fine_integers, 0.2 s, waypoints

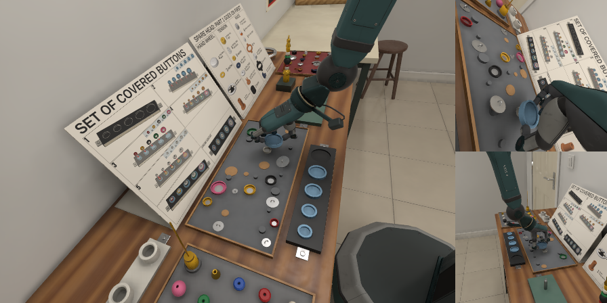R 523 230 46, 21 -18 -96, 69 72 2, 29, tips 16 16 108, 16 77 109, 6 44 66. Camera 253 643 474, 55 -49 -68, -74 -67 -12
52345,23027,4583,10751,26619,-1241,2947,1567,1616,10774,1599,7745,10856,624,4382,6647

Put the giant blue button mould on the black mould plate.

47778,20739,4514,10749,26656,-1278,2666,1582,1808,10750,1618,7562,10829,621,4381,6690
